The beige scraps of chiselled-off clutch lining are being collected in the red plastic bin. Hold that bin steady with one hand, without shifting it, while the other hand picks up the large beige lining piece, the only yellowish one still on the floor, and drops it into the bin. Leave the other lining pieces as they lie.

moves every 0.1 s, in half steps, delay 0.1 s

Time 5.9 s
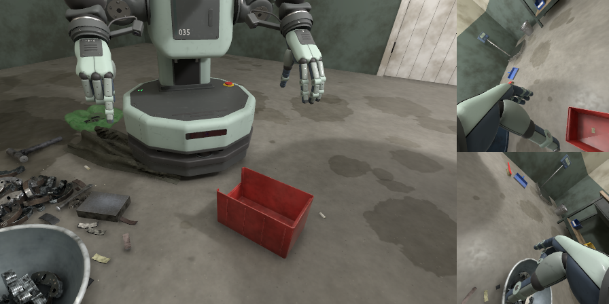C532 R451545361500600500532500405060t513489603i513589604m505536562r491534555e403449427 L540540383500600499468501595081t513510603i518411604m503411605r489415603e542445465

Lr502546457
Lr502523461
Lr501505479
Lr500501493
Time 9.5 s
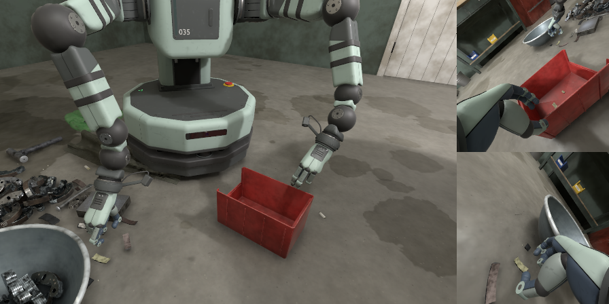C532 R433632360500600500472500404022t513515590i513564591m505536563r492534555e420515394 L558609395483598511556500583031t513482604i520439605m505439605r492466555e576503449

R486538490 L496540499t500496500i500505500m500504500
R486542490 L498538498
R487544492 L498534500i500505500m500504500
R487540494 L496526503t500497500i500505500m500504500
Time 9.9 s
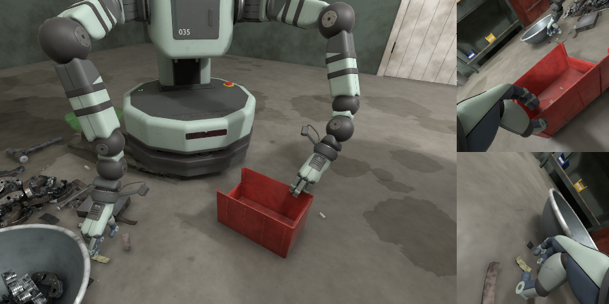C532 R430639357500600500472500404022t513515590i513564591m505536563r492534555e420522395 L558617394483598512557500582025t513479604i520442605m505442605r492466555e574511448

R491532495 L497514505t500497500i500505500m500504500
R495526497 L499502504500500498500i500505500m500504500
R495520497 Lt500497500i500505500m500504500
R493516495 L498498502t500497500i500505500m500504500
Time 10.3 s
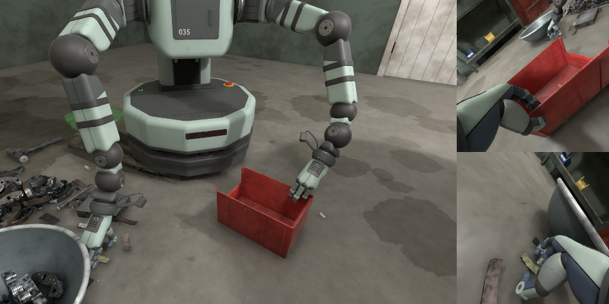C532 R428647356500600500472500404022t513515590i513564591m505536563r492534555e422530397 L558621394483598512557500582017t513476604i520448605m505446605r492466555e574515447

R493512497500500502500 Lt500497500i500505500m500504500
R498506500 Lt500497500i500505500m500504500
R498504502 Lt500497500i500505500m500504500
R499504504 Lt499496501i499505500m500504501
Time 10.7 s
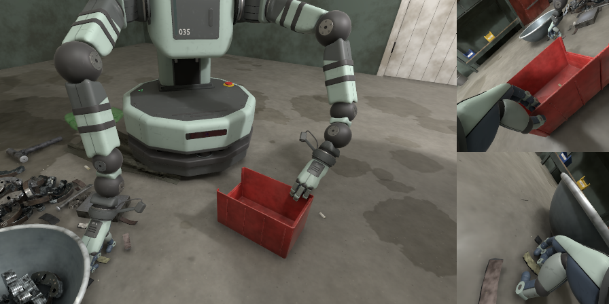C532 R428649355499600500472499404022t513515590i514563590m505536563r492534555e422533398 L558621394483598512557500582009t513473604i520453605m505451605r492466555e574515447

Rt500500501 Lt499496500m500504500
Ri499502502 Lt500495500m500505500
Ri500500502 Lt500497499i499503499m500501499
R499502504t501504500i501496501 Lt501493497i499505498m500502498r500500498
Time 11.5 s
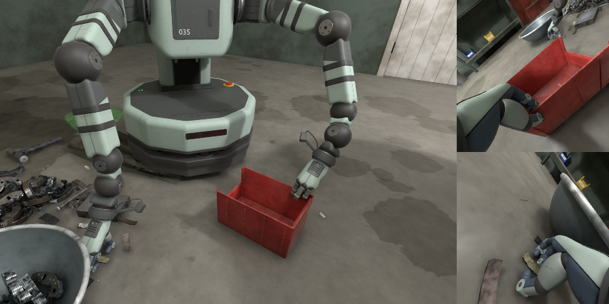C532 R428649355499600500472499404017t514518590i514560591m505536563r492534555e422533398 L558621394483598512557500582000t513470604i520458605m505457604r492466553e574515447

Ri500496500 Lr500500498
Rt500503500i500496501
Rt501503500i501496501 Lr500500498
Rt501503500i501496500
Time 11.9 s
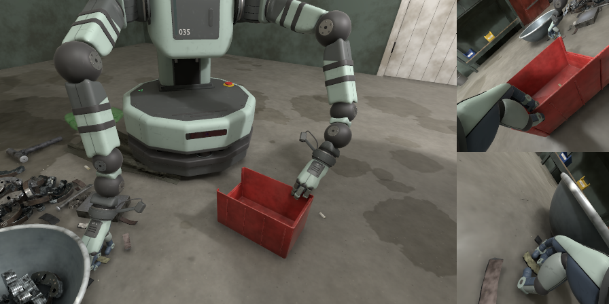C532 R428649355499600500472500404011t514521590i514555591m505536563r492534555e422533398 L558621394483598512557500582000t513470604i520458605m505457604r492466551e574515447

Rt501503500i501495500
Rt500503500i500495500 Lr500499499
Rt500503500i500496500
Rt500499500i499500500
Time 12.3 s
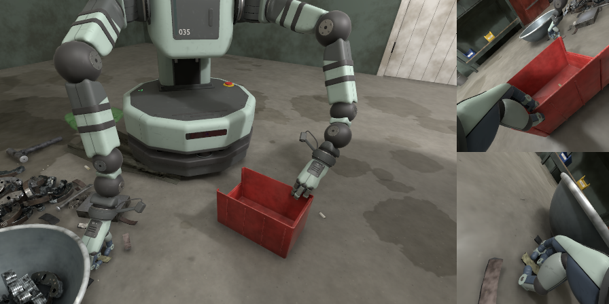C532 R428649355499600500472500404006t515525591i515551591m505536563r492534555e422533398 L558621394483598512557500582000t513470604i520458605m505457604r492466550e574515447

Rt500501499i500498499m500500499r500500499
Rt500503498i501497498m500500497r500500497
Ri501496498
Rm500500497
R500500502m500500497r500500498
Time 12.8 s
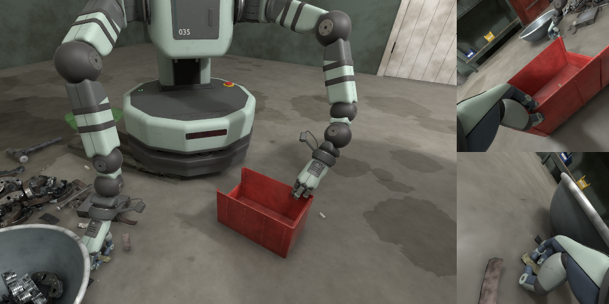C532 R428649355499600500472500404005t515525590i515551591m505536559r492534553e422533398 L558621394483598512557500582000t513470604i520458605m505457604r492465549e574515447

Rt500503499r500500498
Rm500500497r500500498
hold
Rm500500498r500501498
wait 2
R498492502m500501499r500501499
R501484504
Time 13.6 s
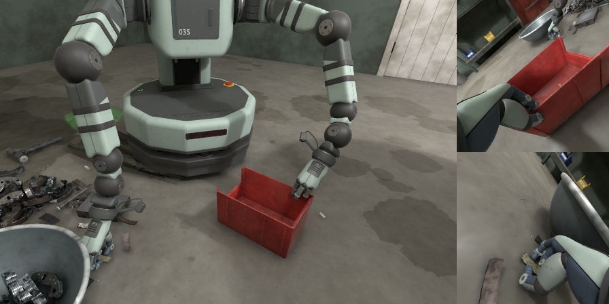C532 R428649355499600500472500404005t514525590i515551591m505536555r492535549e422533398 L558621394483598512557500582000t513470604i520458605m505457604r492465549e574515447

R501474508
R506468511
R509464517
R511464518
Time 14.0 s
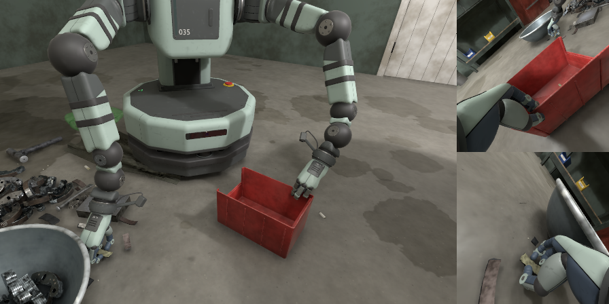C532 R429644356499600500472500404006t514525590i515551591m505537555r492535549e421527397 L558621394483598512557500582000t513470604i520458605m505457604r492465549e574515447

R506476511
hold
hold
hold
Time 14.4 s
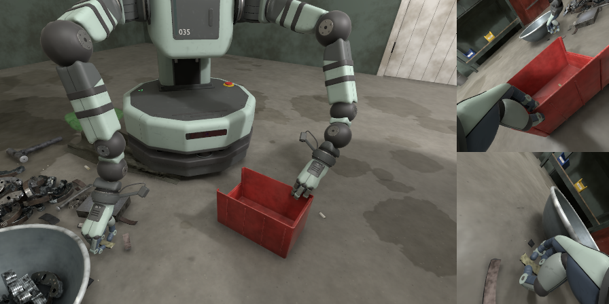C532 R430639358499600500472500404006t514525590i515551591m505537555r492535548e421522395 L558621394483598512557500582000t513470604i520458605m505457604r492465549e574515447

hold
R506480511500498500500
R514458522500496500500
R521440529500494500500
R530432534500494500500
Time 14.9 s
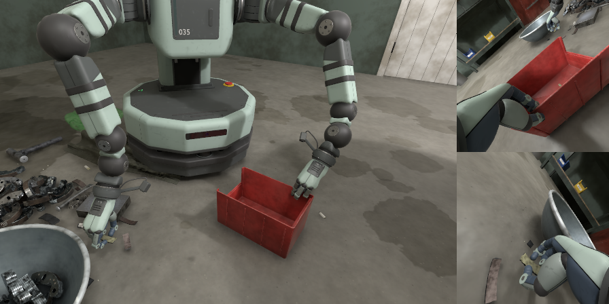C532 R432635361499600500474500404006t514525590i515551591m505537555r492535548e420518395 L558621394483598512557500582000t513470604i520458605m505457604r492465549e574515447

R543424537500492500500 Lt501492498m499503498r500499499
R551422540500490500500
R560426541500490500500
R568432541500488500500e539470502
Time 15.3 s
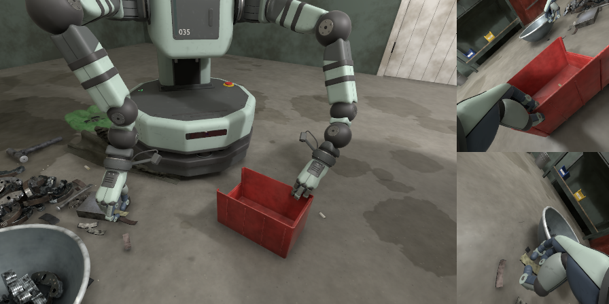C532 R441619368500600500480500402006t514525590i515551591m505537555r492535548e421505394 L558621394483598512557500582000t513470605i520459605m505458604r492464548e574515447

R576440540500488500500e545480503
R579448537500488500500
R585456536500486502500
R591464535500484502500
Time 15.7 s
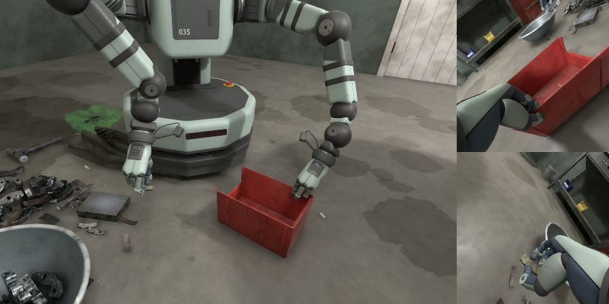C532 R457605376501600500489500401006t514525590i515551591m505537555r492535548e430496395 L558621394483598512557500582000t513470605i520459605m505458604r492464548e574515447

R594472531500484500500
R596480528500486500500
R600492528500486500500
R602500526500484500500
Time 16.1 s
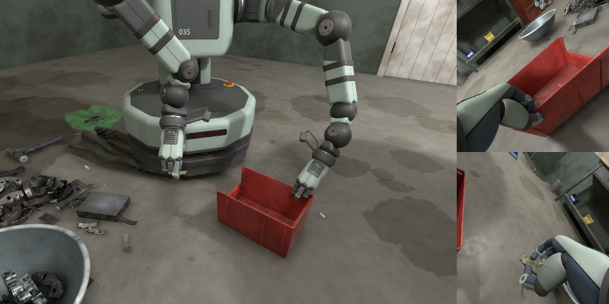C532 R478598383500600500501500400006t514525590i515551591m505537555r492535548e447493399 L558621394483598512557500582000t513470605i520459605m505458604r492464548e574515447

R599510524500482500500
R599520520500484500500
R598530518500484498500e550556522
R594540517500482498500e546568521
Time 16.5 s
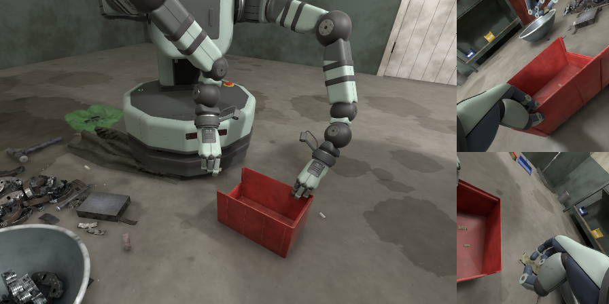C532 R501600388499600500513500401006t514525590i515551591m505537555r492535548e462496405 L558621394483598512557500582000t513470605i520459605m505458604r492464548e574515447

R587552514500484498500e532586519
R581560513500484498500e521602519
R569574511500484498500e512616522
R554582507498486498500e505620530
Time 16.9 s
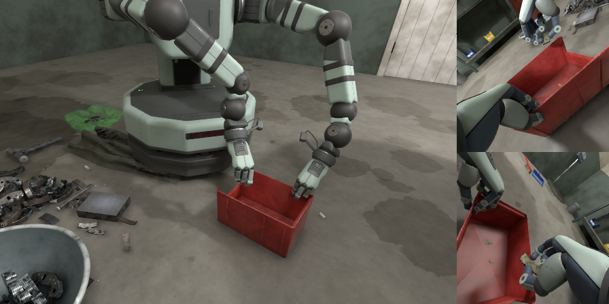C532 R521611391500600501526500403006t514525590i515551591m505537555r492535548e470511410 L558621394483598512557500582000t513470605i520459605m505458604r492464548e574515447

R533578505e502608534
R517568503e500590536
R505552503500498500500e497572531
R498534502i500497499e494554523
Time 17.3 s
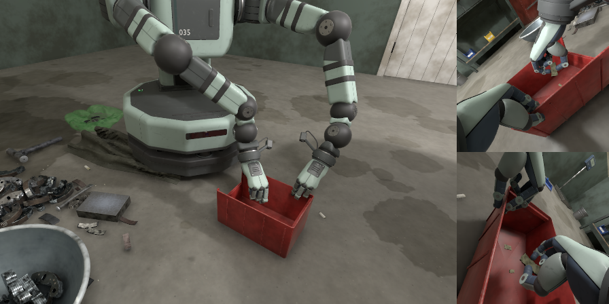C532 R530628392500600500532500405006t514525590i515551591m505537555r492535548e471531416 L558621394483598512557500582000t513470605i520459605m505458604r492464548e574515447

R496516501t500501500i500499500
Rt500499500i500501500
hold
Rt500498500i500502500
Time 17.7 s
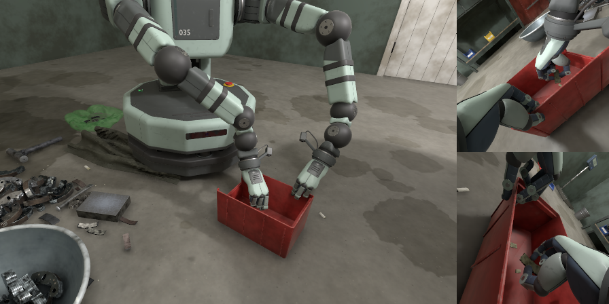C532 R530633392500600500533500406006t514525590i515551591m505537555r492535548e469536417 L558621394483598512557500582000t513470605i520459605m505458604r492464548e574515447

Rt500496500i500505500m500499503r500499503 Lt500492497m500502499
Rt499493500i499508500m500500505r500499504
Rt500495500i499507500m500500505r500499505
Ri499505500m500500505r500499504
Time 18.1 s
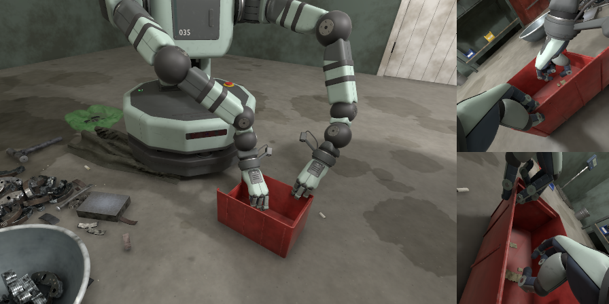C532 R530633392500600500533500406012t514521590i515555591m505537557r492535551e469536417 L558621394483598512557500582000t513470604i520459605m505458604r492464548e574515447

hold
Rr500500502
hold
hold
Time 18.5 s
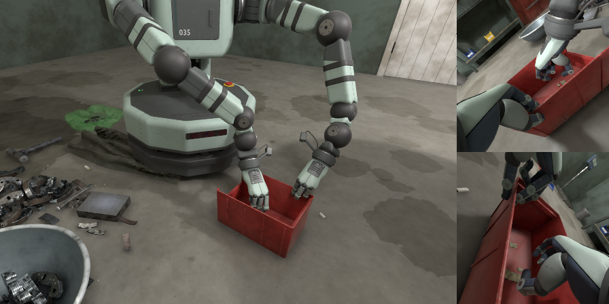C532 R530633392500600500533500406017t514518590i514560591m505536562r492534555e469536417 L558621394483598512557500582000t512470604i520459605m505458604r492464548e574515447

R496480503 Lt500496499i499502499m500501500
R495460505 Lt501500500i500499500m500501500
R493442505 Lt500501500m500499500
R489430508t499498500i499502500
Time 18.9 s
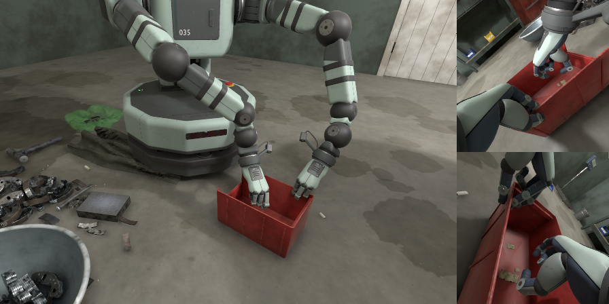C532 R530628392500600500533500406017t514518590i514560591m505537562r492534555e469533415 L558621394483598512557500582000t512471605i520459605m505458604r492464548e574515447

R484420511500502500500t499495500i499505500 Lt500500499i500498501m500498500
R476418516t497492500i499508500 L497494505t500501500i500497501m500498500
R467420524 L497474505t500504499i501490501m500494500
R460426529t500496500 L497448505t500508500i500485500m500490501r500501503
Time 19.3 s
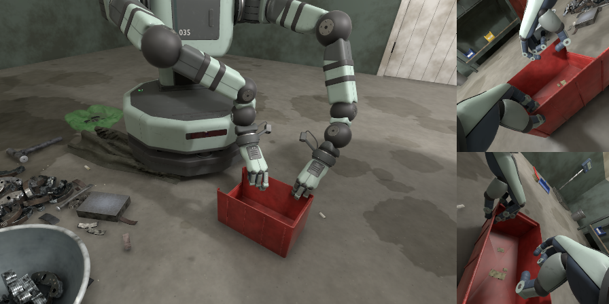C532 R527612394501600500532500405024t513514590i513565591m505537562r492534555e465523408 L558620394483598512557500582003t512473604i520458605m505456604r492464548e574514447

R459440531 L496426513t500510500i500484500m500487501r500502505
R461456531e486474486 L493414521t500511500i500485499m500486501r500502506
R466470528e497468494 L489416532t500511500i500488499m500487500
R473482521e499472496 L485430543t500511500i500489499m500488500r500500503
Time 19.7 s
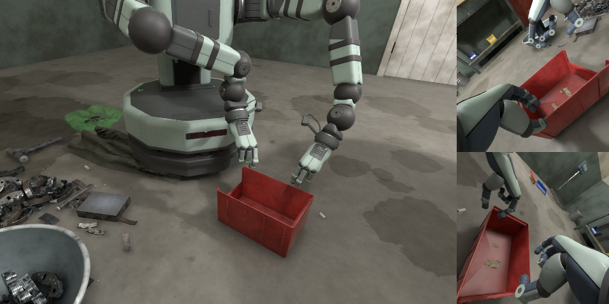C532 R519598399501600500532500405029t513510591i513568591m505537562r492534555e461514404 L558606396483598512557500582027t512482604i520442606m505443605r492466553e575499449

R484492513e498488498 L485448545t500507500i500493500
R493498507 L488466538t500503500
L494484523t500499500
L495494509
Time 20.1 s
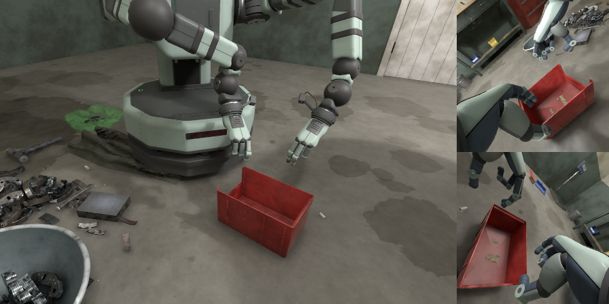C532 R515595402500600500532500405029t513510591i513568591m505537562r492534555e462509405 L555594404483598511557500582048t512492604i520432605m505432605r492466555e576485454

hold
hold
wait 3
R497502505 L499500504
hold
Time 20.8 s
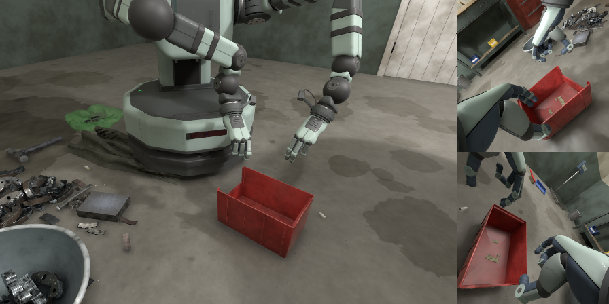C532 R516595402500600500532500405029t513510591i513569591m505537562r492534555e462509405 L555593405483598512557500582046t512490604i520432605m505432605r492466555e576484454

hold
hold
hold
hold
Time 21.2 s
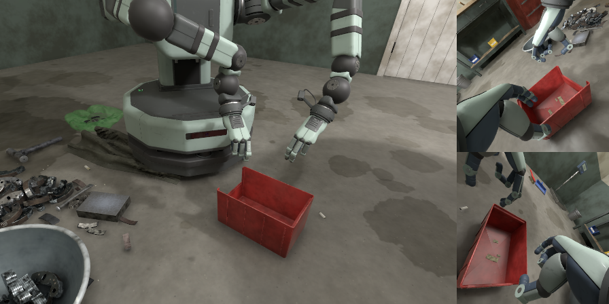C532 R515596402500600500532500405029t513510591i513568591m505537562r492534555e462509405 L555593406483598512557500582046t512490604i520432605m505432605r492466555e576484454

R497500505
hold
hold
hold
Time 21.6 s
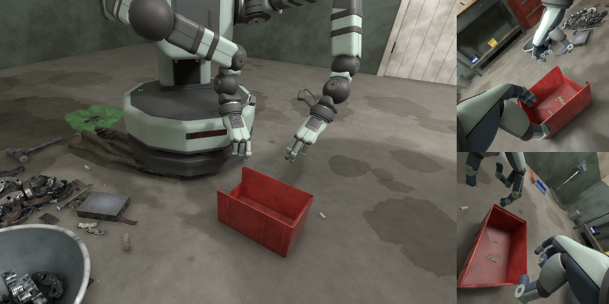C532 R515596402500600500532500405029t513510591i513569591m505537562r492534555e463509405 L555593406483598512557500582046t512490604i520432605m505432605r492466555e576484454

hold
hold
hold
hold
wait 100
done
